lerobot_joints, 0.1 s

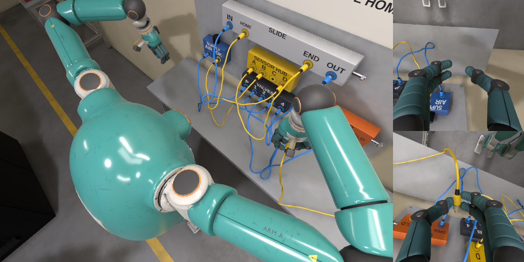R joints 99 99 -70 129 111 -88 -60, 343 -304 1072, 7 3 -100, -39 92 0, 10, tips 0 -16 145, 12 11 146, -12 9 146. L joints 101 105 -75 132 106 -83 -40, 341 328 1058, 13 0 -99, 0 100 0, 25, tips 0 22 145, 12 -20 146, -12 -21 146. Torso joints 473. Base. Camera 11 -368 1675, 26 44 -86, 72 -68 -13
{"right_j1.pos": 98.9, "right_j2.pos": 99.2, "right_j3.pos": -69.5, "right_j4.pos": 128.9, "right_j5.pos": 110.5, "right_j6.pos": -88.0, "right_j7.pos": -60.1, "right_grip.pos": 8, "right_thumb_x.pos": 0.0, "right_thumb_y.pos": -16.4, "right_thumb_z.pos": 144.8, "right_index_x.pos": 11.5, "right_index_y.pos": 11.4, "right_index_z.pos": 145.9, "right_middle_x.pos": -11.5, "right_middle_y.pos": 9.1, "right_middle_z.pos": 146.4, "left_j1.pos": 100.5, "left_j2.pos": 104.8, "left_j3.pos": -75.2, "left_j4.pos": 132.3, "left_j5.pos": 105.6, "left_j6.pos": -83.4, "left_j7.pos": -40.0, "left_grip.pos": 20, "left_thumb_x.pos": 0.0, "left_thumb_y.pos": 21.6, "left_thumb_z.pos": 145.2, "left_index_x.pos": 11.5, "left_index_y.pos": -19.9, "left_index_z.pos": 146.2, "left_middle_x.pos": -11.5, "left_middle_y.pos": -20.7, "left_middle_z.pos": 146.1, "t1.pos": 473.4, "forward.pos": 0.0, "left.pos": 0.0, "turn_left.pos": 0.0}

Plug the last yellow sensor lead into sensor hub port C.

{"right_j1.pos": 103.4, "right_j2.pos": 91.6, "right_j3.pos": -67.6, "right_j4.pos": 128.3, "right_j5.pos": 112.6, "right_j6.pos": -91.4, "right_j7.pos": -46.9, "right_grip.pos": 0, "right_thumb_x.pos": 0.0, "right_thumb_y.pos": 5.4, "right_thumb_z.pos": 134.8, "right_index_x.pos": 11.5, "right_index_y.pos": -4.5, "right_index_z.pos": 139.0, "right_middle_x.pos": -11.5, "right_middle_y.pos": -8.7, "right_middle_z.pos": 137.7, "left_j1.pos": 100.6, "left_j2.pos": 105.0, "left_j3.pos": -75.1, "left_j4.pos": 132.3, "left_j5.pos": 105.7, "left_j6.pos": -83.4, "left_j7.pos": -40.1, "left_grip.pos": 20, "left_thumb_x.pos": 0.0, "left_thumb_y.pos": 21.2, "left_thumb_z.pos": 145.2, "left_index_x.pos": 11.5, "left_index_y.pos": -19.8, "left_index_z.pos": 146.1, "left_middle_x.pos": -11.5, "left_middle_y.pos": -20.9, "left_middle_z.pos": 146.1, "t1.pos": 473.0, "forward.pos": 0.0, "left.pos": -0.1, "turn_left.pos": 0.0}
